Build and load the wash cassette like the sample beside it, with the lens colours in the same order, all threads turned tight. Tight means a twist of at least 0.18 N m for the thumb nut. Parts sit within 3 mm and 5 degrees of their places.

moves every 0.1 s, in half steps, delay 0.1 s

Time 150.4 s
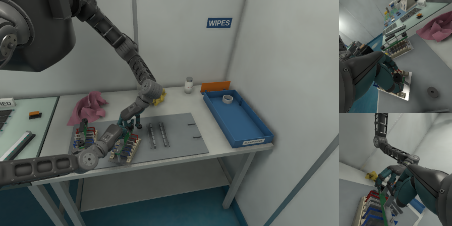C539 R454657402532571563534430562000t521544581i517548625m506544574r490540566e373594310 L460664425499600501592500539046t515482625i524422626m507422626r490460566e448604511

Ri502488494 Lt501495499i500503499m500504499r500500498
Lt501490498i500505499m500505499r500500497
Ri502488495 Lr500500497
Ri503486494 Lt500493499i500505500m500504499r500500497
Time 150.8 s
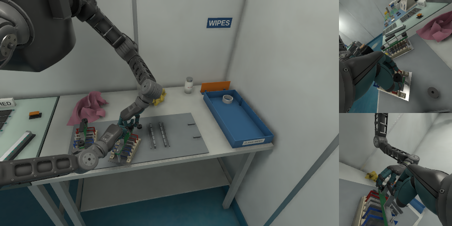C539 R454657402532571563534430562000t521544581i517549624m506544574r490540566e373594310 L460664425499600501592500539032t516475624i524428625m507429625r490460564e448604510

Ri501490496 Lt501489498i499505500m499505499r500500497
Ri502489495 Lt502480494i499509498m499509497r500500497
Lt502475491i499511497m499510496r500500497
Lm500507497r500499497
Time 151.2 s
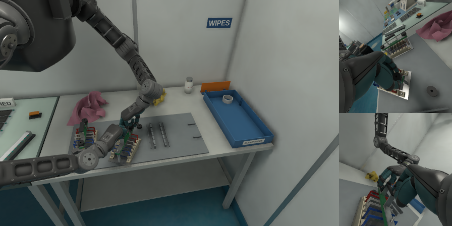C539 R454657402532571563534430562000t521544581i517548624m506544574r490540566e373594310 L461664425500600501592500539021t515471623i523434624m506436623r490460560e448603510

Ri501490496 L493500498501506502500t503474491i499512497m500509498
L493500498501516502500m500510498r500499498
L493500498498524501500r500499498
Ri502488495 L494502500498528501500t502473490
